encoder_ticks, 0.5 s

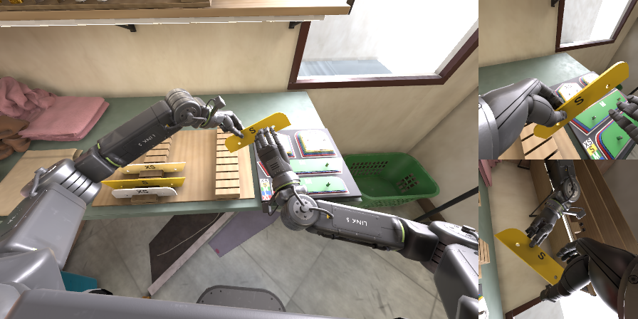R joints 43 42 -80 129 -52 -62 54, 494 -47 200, 95 -5 -32, 28 63 73, 66, tips 12 0 105, 18 79 106, 3 79 105, -11 79 103, -23 79 90. L joints 56 37 -56 101 -115 59 -114, 554 32 181, -18 -67 -72, -98 8 17, 0, tips 13 -33 104, 19 -45 105, 6 -44 105, -9 -35 47, -18 -36 43. Torso joints 718. Base. Head 4 51. Camera 130 6 582, 63 5 -78, 8 -100 0
2532,2529,1135,3515,1461,1341,2665,66,12,0,105,18,79,106,3,79,105,-11,79,103,-23,79,90,2690,2470,1415,3203,744,2718,754,0,13,-33,104,19,-45,105,6,-44,105,-9,-35,47,-18,-36,43,718,0,0,2048,2098,2628

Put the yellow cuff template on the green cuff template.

2556,2503,1119,3467,1405,1364,2677,66,12,0,105,18,78,106,3,78,105,-11,78,103,-23,80,90,2694,2428,1407,3174,740,2704,753,0,14,-47,98,18,-37,102,5,-37,101,-9,-35,47,-18,-36,42,717,0,0,2048,2099,2628
